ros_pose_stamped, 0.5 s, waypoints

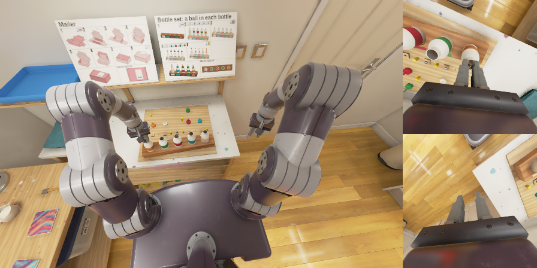R 356 -330 220, -1 0 -100, 43 90 0, 28. L 431 250 158, 1 0 -100, -16 99 0, 12. Base. Camera 11 -9 807, 54 -7 -84, -13 -99 0
right_pose: {position: {x: 0.3561, y: -0.3301, z: 0.2200}, orientation: {x: -0.218, y: -0.976, z: 0.000, w: 0.008}}
right_gripper: {position: 0.0284}
left_pose: {position: {x: 0.4313, y: 0.2499, z: 0.1583}, orientation: {x: -0.081, y: 0.997, z: 0.000, w: 0.003}}
left_gripper: {position: 0.0125}
base: {forward: 0.0000, left: 0.0000, turn_left: 0.000}

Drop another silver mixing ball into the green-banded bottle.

right_pose: {position: {x: 0.3564, y: -0.3301, z: 0.2199}, orientation: {x: -0.218, y: -0.976, z: 0.000, w: 0.008}}
left_pose: {position: {x: 0.4318, y: 0.2498, z: 0.1580}, orientation: {x: -0.080, y: 0.997, z: 0.000, w: 0.004}}
left_gripper: {position: 0.0285}
base: {forward: -0.0001, left: -0.0001, turn_left: 0.000}
